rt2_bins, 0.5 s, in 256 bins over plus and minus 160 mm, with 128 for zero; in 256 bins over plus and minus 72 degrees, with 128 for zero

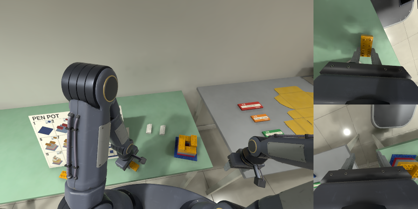R 279 -323 114, 0 0 -100, -5 100 0, 66. L 279 171 29, 0 0 -100, -91 41 0, 30. Base. Camera 51 7 759, 67 7 -74, 10 -99 0

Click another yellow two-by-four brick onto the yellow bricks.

0 128 128 128 128 128 128 101 148 64 182 128 128 138 254 128 128 128
